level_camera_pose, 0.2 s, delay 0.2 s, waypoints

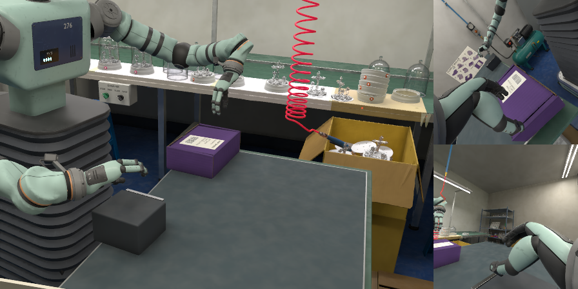R -170 454 881, 47 49 73, 81 -56 -15, 43, tips 13 11 104, 17 67 105, 3 67 105. L 30 448 1343, -1 100 -2, 40 2 92, 58, tips 13 -4 105, 18 -74 105, 3 -74 105. Base. Camera 1416, 2 39 92, 100 -4 0
R458613470547549573581444485043t500500500i500500500m500500500 L507612586499600498540502592058t500500500i500500500m500500500 B500500500

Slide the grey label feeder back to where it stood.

R452619452545549575589466469044 L507612586499600498540502592059
